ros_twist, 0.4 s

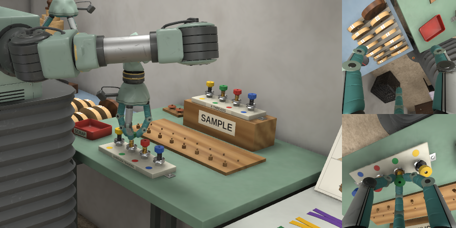R 347 -191 72, 0 0 -100, 78 62 0, 17, tips 0 -16 146, 16 9 146, -13 8 146. L 382 231 260, 0 0 -100, 0 -100 0, 142, tips 0 82 147, 71 -41 147, -71 -41 147. Base. Camera -494 -1268 559, 64 70 -30, 75 -66 4

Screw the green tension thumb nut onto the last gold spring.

right_twist: {linear: {x: 0.002, y: -0.001, z: -0.006}, angular: {x: 0.00, y: 0.00, z: 0.00}}
right_gripper: {position: 0.003}
right_thumb: {thumb_x: 0.003, thumb_y: 0.000, thumb_z: 0.000}
right_index: {index_x: 0.000, index_y: 0.004, index_z: 0.002}
right_middle: {middle_x: 0.000, middle_y: 0.000, middle_z: 0.000}
left_twist: {linear: {x: 0.000, y: 0.000, z: 0.000}, angular: {x: 0.00, y: 0.00, z: 0.00}}
left_gripper: {position: 0.142}
left_thumb: {thumb_x: 0.000, thumb_y: 0.000, thumb_z: 0.000}
left_index: {index_x: 0.000, index_y: 0.000, index_z: 0.000}
left_middle: {middle_x: 0.000, middle_y: 0.000, middle_z: 0.000}
cmd_vel: {linear: {x: 0.000, y: 0.000}, angular: {z: 0.000}}
